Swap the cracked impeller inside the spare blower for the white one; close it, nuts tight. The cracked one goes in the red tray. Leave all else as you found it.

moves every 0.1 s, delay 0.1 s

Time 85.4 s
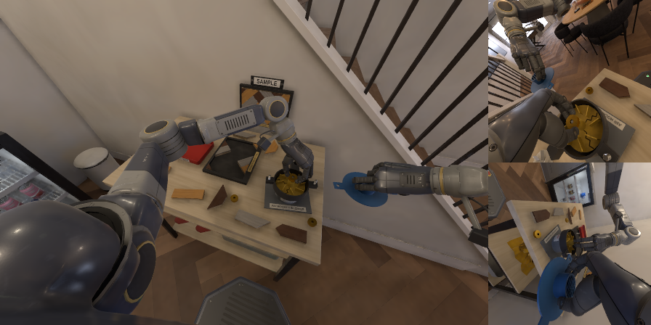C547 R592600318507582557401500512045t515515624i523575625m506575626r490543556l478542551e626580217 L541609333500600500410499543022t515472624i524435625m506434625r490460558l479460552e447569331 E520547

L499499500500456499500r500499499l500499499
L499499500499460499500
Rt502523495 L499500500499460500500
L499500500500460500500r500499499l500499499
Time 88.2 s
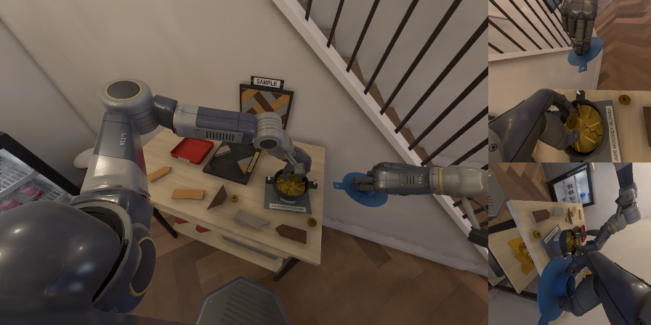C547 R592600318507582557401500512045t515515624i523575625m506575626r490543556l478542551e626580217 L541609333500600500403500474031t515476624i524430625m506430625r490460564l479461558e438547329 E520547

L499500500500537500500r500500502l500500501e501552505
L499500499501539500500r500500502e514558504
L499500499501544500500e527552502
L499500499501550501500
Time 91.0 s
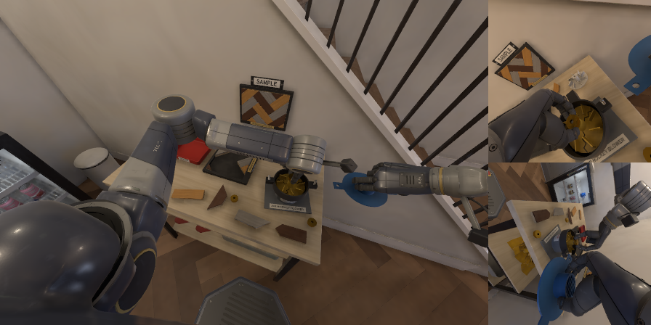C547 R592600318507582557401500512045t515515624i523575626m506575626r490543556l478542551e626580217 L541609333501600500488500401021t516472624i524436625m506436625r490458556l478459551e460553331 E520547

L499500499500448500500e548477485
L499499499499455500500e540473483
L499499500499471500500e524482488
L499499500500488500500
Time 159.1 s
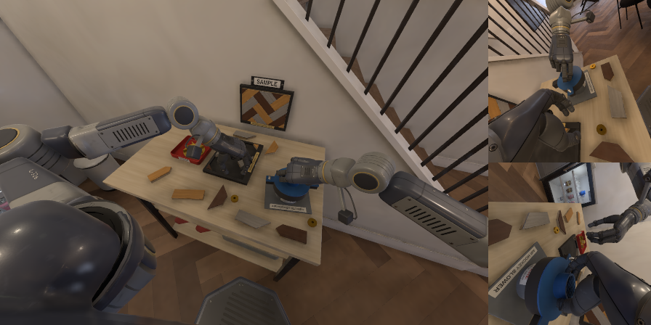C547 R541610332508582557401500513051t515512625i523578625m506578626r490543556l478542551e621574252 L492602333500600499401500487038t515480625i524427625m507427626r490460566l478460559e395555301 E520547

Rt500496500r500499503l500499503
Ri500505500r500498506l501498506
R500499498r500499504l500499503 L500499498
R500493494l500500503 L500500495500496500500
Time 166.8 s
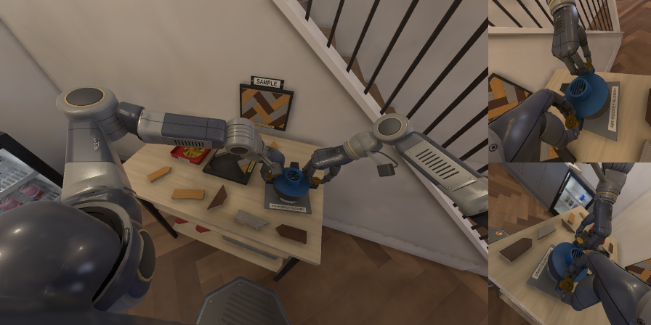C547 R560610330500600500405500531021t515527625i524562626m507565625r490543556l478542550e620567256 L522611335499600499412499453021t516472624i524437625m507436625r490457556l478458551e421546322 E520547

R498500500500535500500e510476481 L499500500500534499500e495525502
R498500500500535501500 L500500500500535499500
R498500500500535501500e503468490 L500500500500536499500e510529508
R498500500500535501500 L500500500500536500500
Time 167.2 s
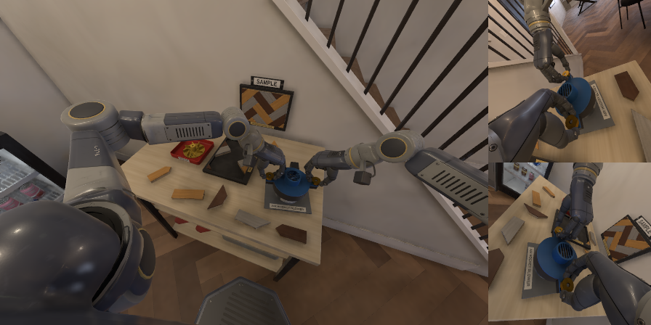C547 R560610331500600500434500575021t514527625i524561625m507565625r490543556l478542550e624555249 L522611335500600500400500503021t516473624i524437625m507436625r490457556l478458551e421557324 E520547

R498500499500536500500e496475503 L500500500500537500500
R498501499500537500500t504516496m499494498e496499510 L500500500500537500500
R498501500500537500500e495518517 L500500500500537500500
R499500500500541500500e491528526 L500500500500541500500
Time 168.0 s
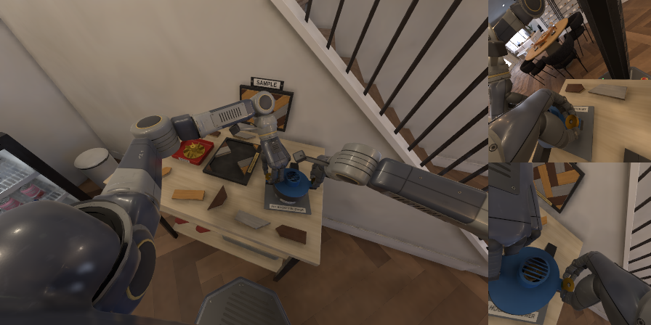C547 R560611331500600500540500592020t515528624i524562626m506565625r490543556l478542550e616558263 L522612335500600499461501592021t516472624i524437625m507436625r490457556l478458551e446566331 E520547

R500499499t500501500i500499500m500499500 L501499499t500499500i500501500m500501500
R500499499499496500500t500499500i500501500m500501500 L501499499500496501500t500501500i500499500m500499500
R500500498499480500500t500497500i500502500m500503500 L500499499500480501500t499503500i500498500m500497500
R500500498499466499500t500496500i500504500m500504500e519502473 L500499500501466501500t499503500i500496500m500496500
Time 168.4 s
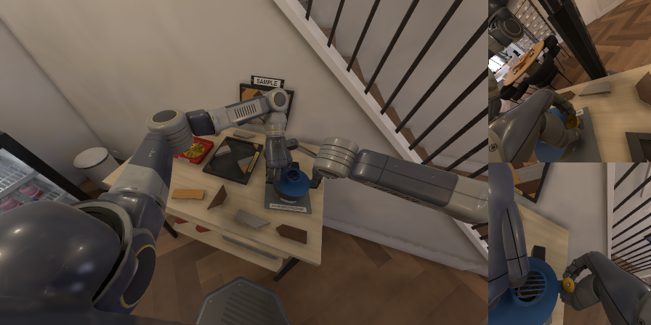C547 R560610331500600500556500583024t515526625i524563626m506567626r490543556l478542550e614554266 L522610335500600499480501598024t517474625i524435625m507434625r490457556l478458551e450563331 E520547

R500499499500456499500t500496500i500507500m500504500r500499502l500499501e522502464 L499499499501455501500e456503493
R500499499500452500500t500499500m500501500r500499504l500499503e520493463 L499499499500452500500i499498500
R500499499500456500500l501498506e513479470 L499499499500456499500i499498500r500501502l500501501
R501499499500461500500i499500500r500499506l501499504e507480479 L499500499500461500500t499500500r500502506l501502505
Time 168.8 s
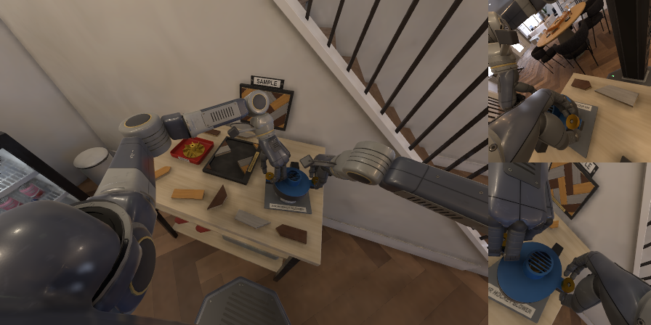C547 R560611330501600499495501600032t514523625i524570626m506570626r490542559l478541553e622550252 L522610335500600499424500566030t516477625i524432626m507431625r490457556l478458551e431563328 E520547

R501498500500463501500 L499500499500463500500i500499500r500501504l500501504
R501498501501464501500r500499505l500500502e505520494 L500500499500464500500r500503504l501502504e477484490
R501499500501464501500r500500502e502523501 L501499499500464500500r500502504l501501504e483469491
R501500499500464500500r500500502l500500502 L500499499500465500500m499499500l501501504e489459491
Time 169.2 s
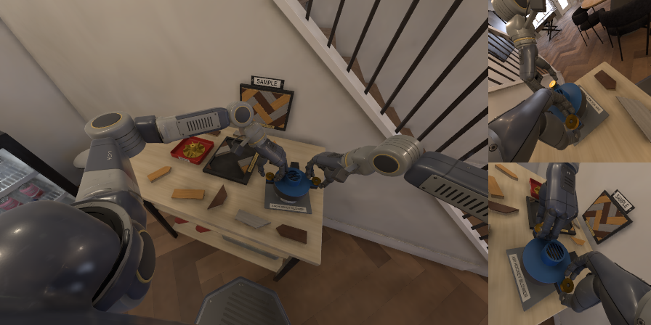C547 R560610331500600500443500582031t515523625i523570626m506570626r490540565l478540557e624554248 L522610335500600499401500516031t515477625i524430626m507431625r490460561l478461556e421555323 E520547

R499500499500465500500 L499499499500466500500
R499500499500467500500l501500501e492520518 L499500499500467500500r500499501e502476496
R500500499500467499500l501500501 L500500499500467500500r500499501e504494501
R500499500500465499500 L501499499500465500500r500499501e506508506
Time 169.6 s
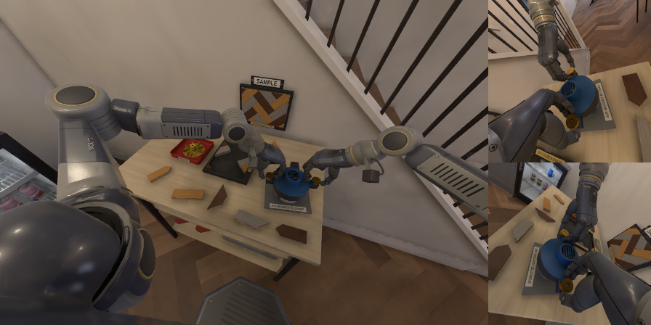C547 R560610331500600500413500549031t515523625i523570626m506570626r490540566l478540558e622562253 L522610335499600499404499472031t515477625i524430626m506430625r490461564l479461559e420544321 E520547

R499500500500463500500l500499501 L500499499500463500500r500500501e513523511
R499500499500461500500 L500499500500461499500r500500501e519534514
R500500499500455499500 L500499500500455500500e534527517
R500500499500450499500t500504500i500495500m500496500 L500500500500449501500t500496500i500504500m500503500
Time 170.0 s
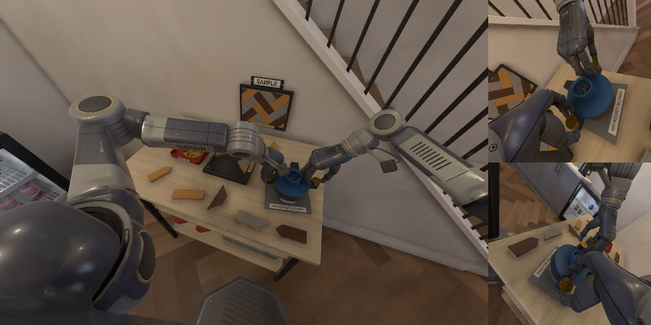C547 R561611331500600500401500488031t515523625i523570626m506570626r490540566l479539560e612564269 L522611335500600499439499421031t515477625i524430626m506430625r490460566l479461559e429555327 E520547

R500499499500454500500t500506500i500493500m500494500 L501499500501452501500t500494500i500505500m500505500e551499514
R500499499500463500500t500506500i500493500m500494500 L500499499501462501500i500506500m500505500
R500499499500478499500t500500499i500498499m500494499 L500499498500478501500t500499500i500506500m500505500
Rm500494499 L500500499500492501500i500501500m500505500
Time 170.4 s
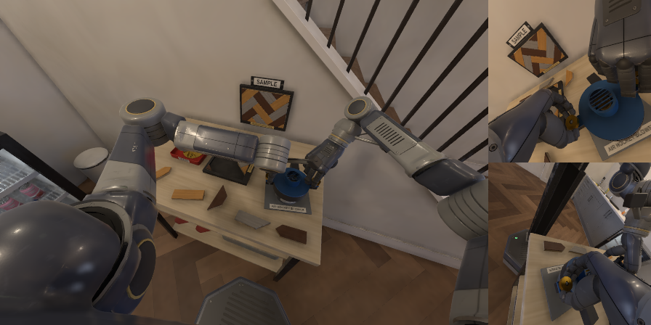C547 R560611331500600500426500432023t515527625i524565627m506564626r490540566l478539560e600563280 L522611335501600499497500400024t514474625i524435626m506435625r490460566l479461559e446555331 E520547

Rt500504499i500495499m500499499 Lt502494499i500502499m500502499
R501499499501502500500t501510499i499493499m500498499r500500499l500500499 L500500499500501500500t502487497i499504498m500503498r500499498l500499499
R501500499501513500500t501515497i499490498m500495498r500500497l501500497 L500500499500513500500t502482495i499507498m500505497r500500497l501500497
R500500499500527500500t502516496i498489497m500493497e520502482 L500500499500527500500i499508498m500506497r500500497l501500497e471497495
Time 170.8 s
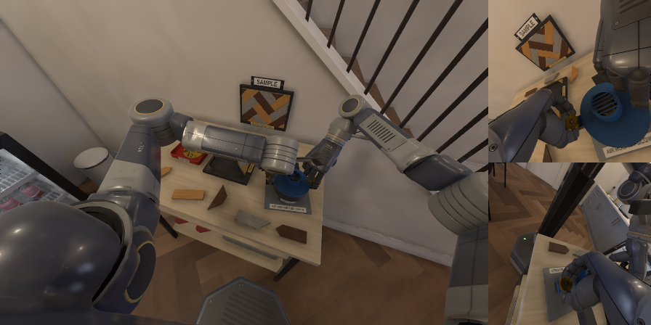C547 R560611331500600500426500433021t515527625i524565626m506563625r490540565l478539559e602564279 L522611335500600499497499400022t514473625i524436625m506436625r490460565l479461558e445555330 E520547

R500500499500540500500r500500497l501501497 L500500499500540500500r500500497l501500497
R500500499500548500500t504516496r500500497l501501497 L500500499500548500500r500500497e449505487
R500499498500548500500r500500497 L500500499500548499500r500500497l500500498e456493484
R500499498501544501500i499490497r500500497l500500498 L500500498500544499500r500500497l500500498e469475484
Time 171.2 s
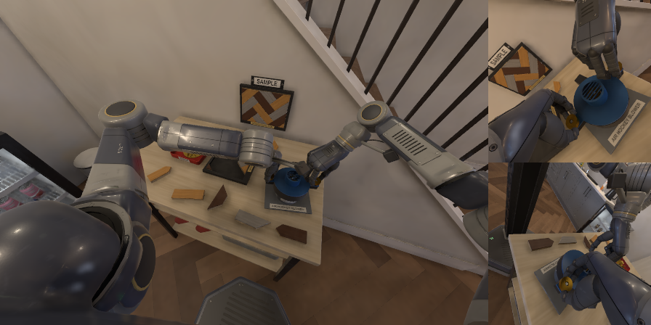C547 R561611331501600500401501488020t513528625i524564626m506562625r490540561l479540555e615565265 L522611335499600499440499420021t514472624i524436626m506436625r490460561l479461555e426554325 E520547

R499499498501541501500 L500500498500540500500e480472487
R499499498501538501500t505516496r500501497l500500498e516491472 L500499499500538499500r500499498l500499498e489495493
R499499498500536500500 L500499499500537499500
R498499498500536500500e509472480 L500499499500536499500
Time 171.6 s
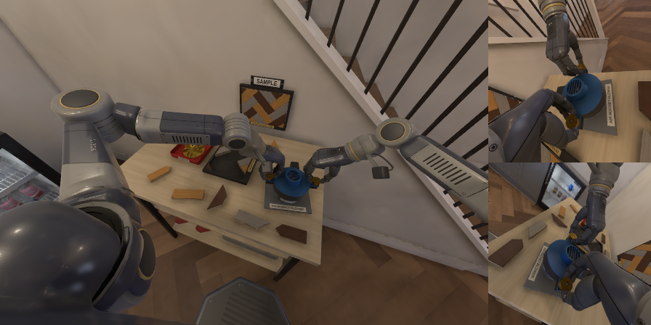C547 R561610331500600500411500546020t513528625i525563626m506562625r490541558l479540553e622561253 L522610335499600499405499468021t514472624i524436626m506436625r490460558l479460552e419550322 E520547

R498499498501535500500t506516495r499501498l500501499 L500499499500536499500r499499499l500499499
R498500498501535501500e499463492 L500500499500536499500
R498500498500535501500e496471498 L500499498500535500500
R497499497500534500500t507516496r500502499l500501499e496489504 L500499498501536500500i498509497r500499499l500499499
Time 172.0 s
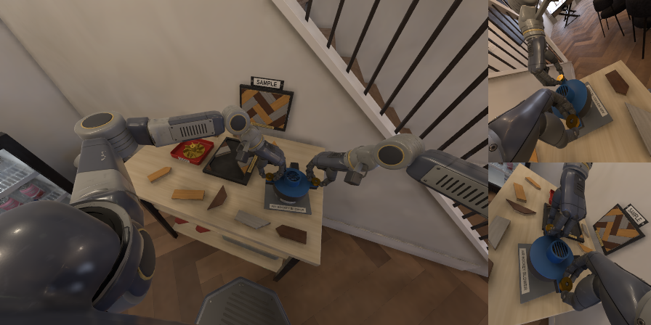C547 R561611331501600500442500581020t513527624i525563626m506562625r490542556l478541551e623550248 L522611335500600499401501513021t515472624i524436626m506436625r490459557l478459552e421561323 E520547

R497500497500535500500e497506510 L500500498501536500500
R497500498500536500500e496522518 L500499499500536500500
R496499498500540500500e491526527 L500499499500541500500
R496500499501547500500 L500500499501548500500
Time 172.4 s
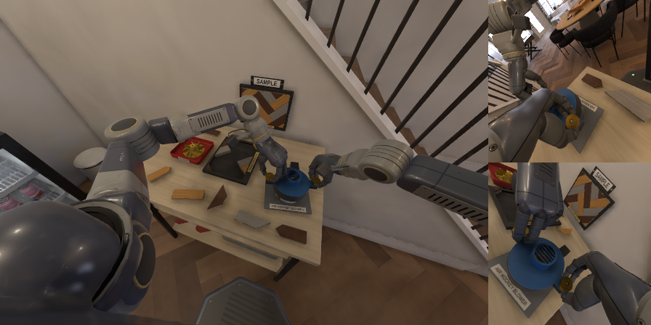C547 R561611331500600499498501600020t513528624i525564626m506562625r490543556l478542550e621553254 L522611335500600499426501568021t515472624i524436625m506436625r490458556l478458551e436566329 E520547

R496499499501548499500 L500499499501548500500e550496508
R496499499500542499500t508516496i498490497 L499499499500542500500t499485496m500505499r500499499
R496499500500529500500t504508499i499495499m500497499 L499499499500529500500t499492498i499505499m500502499r500499500
Rt499500500i500499500m500499500 Lt500501500i500501500m500500499r500501500
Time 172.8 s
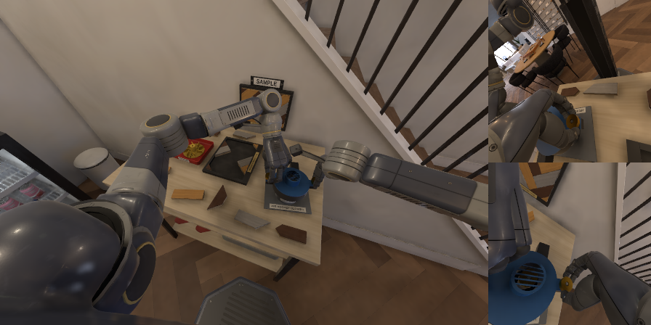C547 R561611330500600500554500584020t514528624i524564626m506562625r490543556l478542550e613553266 L522611335501600499477502597021t515472624i524436625m506436625r490458556l478458551e451565331 E520547

R496499500500494499500t500499500i500502500m500502500 L500499499501494501500t500502500i500499500m500499500r500501500e497497500
R496500500500477499500t501498500i500503500m500503500 L499500499501478501500t500502500i500497500m500497500
R497500500500464500500t501497500i500504500m500504500e521502471 L498500499501465501500t500503500i500496500m500496500e465503497
R498499499500454500500t501496500i500505500m500505500r500499502l500499501 L498500499501455500500
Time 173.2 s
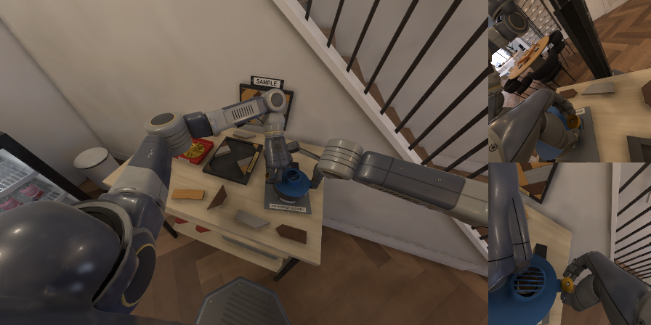C547 R560611330500600500544500590026t513525625i525566626m506566626r490543556l478542550e616554262 L522611335500600499466501594027t515476625i524433626m506434625r490458556l478458551e445565331 E520547

R499499498500452500500t501498499m500504499r500496504l500499503e519491463 L499499499500452500500t500501500i500498500r500500501l500500501e453502490
R500499498500457500500t501500500i499501499r500499505l501498506e511475471 L500499499500457500500m500499501r500502503l500502504
R501499500500462500500t501501500m500501500r500499503e506480481 L499499499500462500500m500499501r500501506l501503504
R501499501501464500500r500501504l500500502 L499500499500464500500t500499500m500499501r500501504l500501504
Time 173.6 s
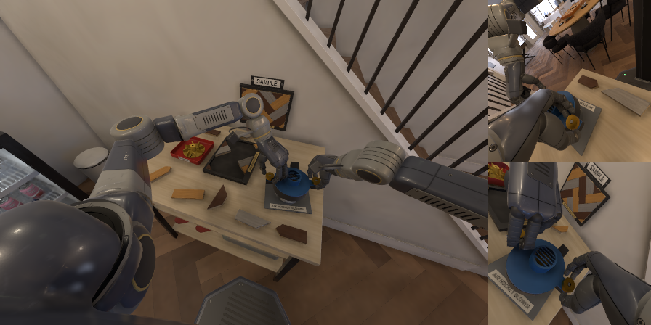C547 R560611330501600499479501598032t514523624i524570626m506570625r490541560l478540555e622547250 L522611335500600499415500553031t515477624i524431626m506431625r490460558l478460553e428564327 E520547

R501499500501465500500l500500502 L500500500500464500500m500499500l501500502
R501499499500464500500r500501503e502524501 L500499499500465500500r500499504l500500502e482472492
R500500499500464500500r500500502 L500499499500465500500r500500504
R499499499500465500500l500500502e495524514 L499499499500465500500r500499503l500500502e496460493
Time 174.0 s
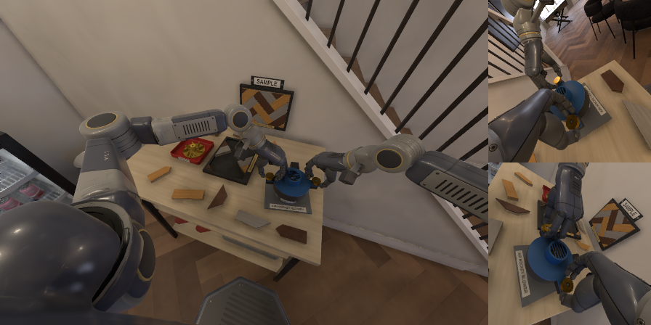C547 R561611331501600500438501578032t515523624i524570625m506570625r490542563l478539557e624554249 L522611335500600499400500509031t515476625i524430626m506430625r490460562l478460556e421557323 E520547

R499500499500466500500r500499501 L499500499500466500500r500500502e501467495
R500500499500466500500r500499501l501500501 L500500499500466500500l501500502e504486500
R500500499500464500500r500499501l501500501 L501500498500464500500e509510507
R499499500500461499500 L501499499500462500500e514526512
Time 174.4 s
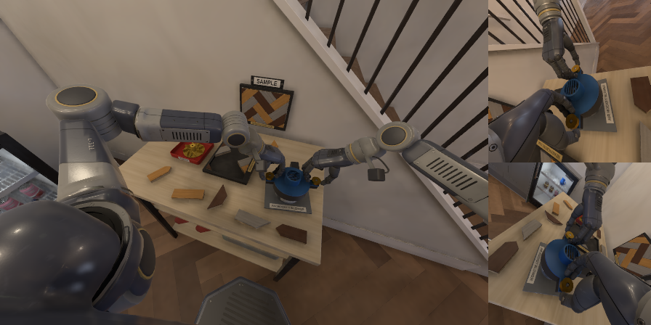C547 R561610331500600500405500531032t515523624i524570625m506570625r490541565l479539559e619564258 L522611335499600499412499453031t515476625i524430626m506430625r490459566l479461559e422546322 E520547

R499500500500459499500 L500498500500459499500e523529514
R500500499500454500500 L500499500500453500500
R500499499500451500500t500504500i500496500m500496500e465496540 L500499500500450501500t500495500i500506500m500504500
R500500499500456500500t500505500m500495500 L500499500501455501500m500505500
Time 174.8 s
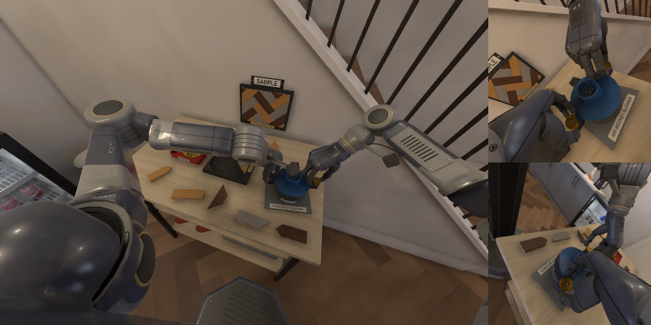C547 R561610331500600500403500475032t515523624i524570625m506570625r490540566l479539560e611565270 L522611335500600499450499414031t515476625i524430626m506430625r490459566l479461559e431553327 E520547

R500500498500465499500t500505500i500495500m500495500 L499499499501464501500t500495500i500507500m500505500
R499499498500480499500t500499500i501500500m500495500e483495514 L499500499500479501500t500500499i500507500m500502500
R499499499500493499500i500501500m500495500 L499500499500492501500t501495499i499503499m500502499
Rm500498500 Lt502489497i498504498m500504498r500500498l500500499
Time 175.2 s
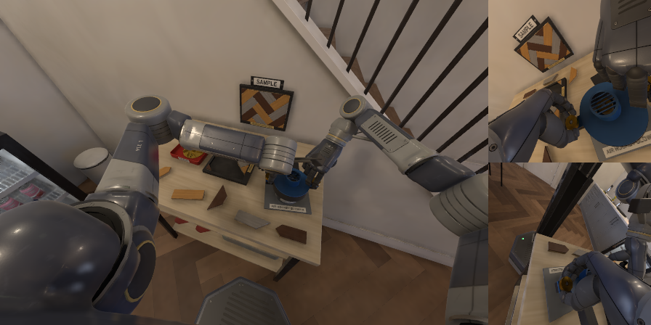C547 R560611330500600500428499430025t515525625i524566625m506564626r490540566l479539560e599563280 L522611335500600500500500400024t514475625i525437626m506434626r490459566l479461559e447554330 E520547

Rt500507499i499497500m500499499l500500499 Lt502487497m500504498r500500497l500500497
R500500499501502500500t501509498i499495499m500498498r500500497l500500497 L499500499500503500500i499505498
R500500499501515500500 L499500499500515500500t501490498i499506498m500505498r500500497l501499498
R500500499500529500500t501508498i500496499m500496498r500500497l501500497e522504480 L499500499499529500500r500500497l501499498
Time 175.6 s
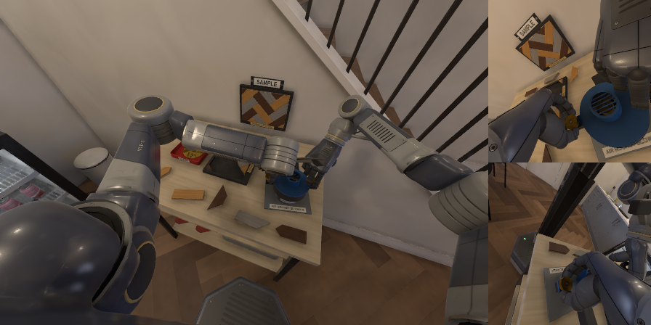C547 R560611331500600500428500431023t515527624i523566625m506564625r490540565l479539559e600563280 L522611335500600500499500400022t515472624i524436626m506434625r490460564l479461557e447554331 E520547

R500499499500541500500t501509498i500495499m500495499r500500497l501501498 L500500499499541500500t500488497i499507498l500499498e454503491
R500499499500549500500t502512498l501501498 L499500499500548499500t500486496i499508498m500506498r500500497l500500498e449504486
R500499499500547500500t502513497i499494498m500494498r500500497l500500498 L499500498500547499500l500500498e457491484
R500499499501542500500t503515496i499494498m500494497l500500498 L499500498500542499500r500499497l500499498e471474484
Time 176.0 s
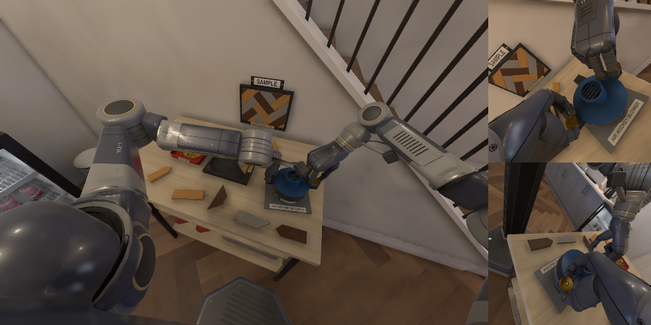C547 R561611331501600500401501490022t514527624i524565625m506563625r490540561l479540555e615564265 L522611335500600499439499421021t516472624i524436625m506435625r490460560l479460554e426553325 E520547

R500499499501539500500r500501497l500500498 L499500499500539499500l500499498e482473487
R500499499501537501500l500501498 L499499500500537499500
R499499499501535501500l500501498 L499499500500536499500t499487497r499499498
R499499499500534500500t503512497m499494498r499501498e508475481 L500500500500535499500e496529503
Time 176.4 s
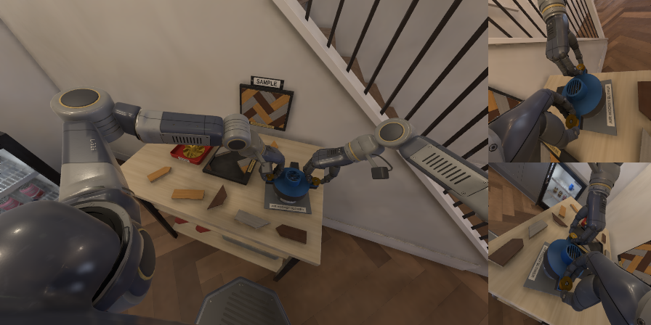C547 R561611331500600500411500546021t514528624i524565625m507563625r490541558l479541552e622561253 L522611335499600499405499467021t516472624i524436626m506434625r490459557l479459552e419550322 E520547

R499499499500535500500t503513497l500501499 L500500500500535499500
R499499499500535500500t503514497r500501499e499461492 L499499499500535499500
R499499499500534501500t503514496r500502499e496468497 L499500500500535500500
R499499498500534500500e496487503 L500500500500535500500
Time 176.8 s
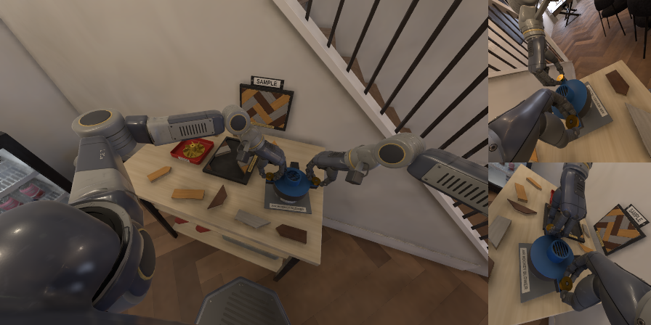C547 R561611331501600500440501580021t514527624i524565625m506563625r490542556l478542551e623549249 L522611335500600499401500512021t516472624i524437626m506435625r490458556l478459551e421559323 E520547

R498500498500535500500e498505508 L500500499500535500500
R498500499500535500500e497517515 L500500500501535500500
R498499500501539500500e494529523 L500500500501539500500
R499499500500548499500e484525537 L500500500500547500500
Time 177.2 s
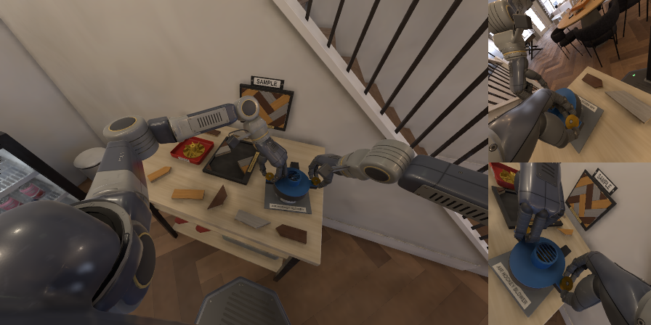C547 R561611330500600499488501599021t514528624i524565625m506563625r490543556l478542551e622549251 L522611335500600499420500560021t516472624i524437626m506435625r490458556l478459551e431565328 E520547

R499499500500550500500 L500500500500549500500
R499499500500544499500 L500500500500544500500e547494505
R498499500500531499500t502508498i499496499m500497499 L500499499501531500500t499492498i499504499m500503499
R498499500500514499500t500501500i500499500m500499500 L500499499501514500500t500499500i500501500m500501500
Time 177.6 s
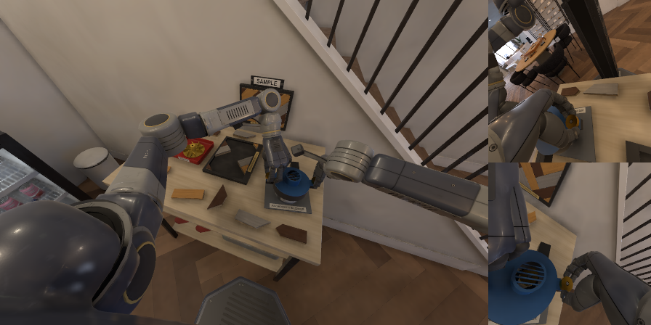C547 R561611330500600500557500582021t514527624i524565625m506563625r490543556l478542551e612554268 L522611335500600499481501598021t516472624i524437626m506435625r490458556l478459551e453564331 E520547

R498498500500497499500t501499500i500502500m500502500 L500499499501496500500t500501500i500499500m500499500
R498498500500480499500t501498500i500503500m500503500 L500499499501480501500t499503500i500498500m500497500
R498499500500466500500t501498500i500504500m500503500e520501472 L500500500500466501500t499503500i500496500m500496500e470503498
R500500499499456500500i500502500 L500500500500455500500t500503500
